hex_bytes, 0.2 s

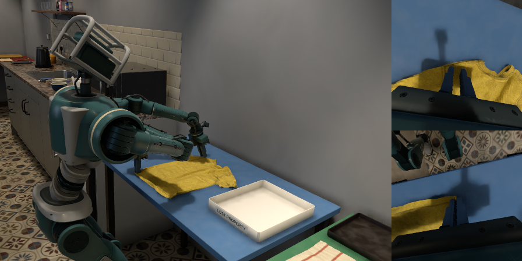R -240 693 1487, 0 100 1, -62 -1 79, 3. L 73 671 1671, 30 94 14, 60 -8 -80, 14. Base. Camera 1507, 2 31 95, 100 -5 0

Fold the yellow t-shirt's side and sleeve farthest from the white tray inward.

800800800800800800F477E67AD72D82E761801D2D800800800
